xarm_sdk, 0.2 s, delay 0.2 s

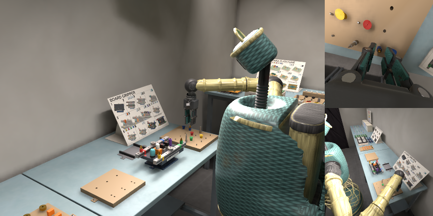R 614 -498 64, 0 0 -100, 100 -4 0, 26. Base. Camera -265 1153 783, 52 -79 -32, -83 -55 0
arm.set_servo_cartesian([613.7, -497.9, 64.0, -179.8, -0.2, 87.6])
arm.set_gripper_position(197)
base.move(0.0, 0.0, 0.0)

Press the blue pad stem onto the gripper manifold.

arm.set_servo_cartesian([614.8, -497.1, 45.6, -179.9, -0.1, 87.6])
base.move(-0.1, 0.1, 0.0)
